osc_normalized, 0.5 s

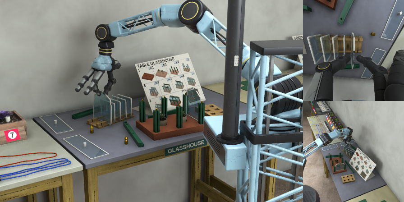R 714 589 160, -8 11 -99, -61 78 14, 17, tips 0 -21 175, 30 122 160, 0 19 178, -30 124 157. Base. Camera -1418 648 792, 94 -13 -31, -14 -99 -1

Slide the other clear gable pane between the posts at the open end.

[0.000, -0.001, -0.038, 0.000, 0.000, 0.000, 0.80, 0.000, 0.008, 0.000, 0.000, -0.006, 0.005, 0.000, 0.000, 0.000, 0.000, 0.000, 0.000, 0.000, 0.000, 0.000]
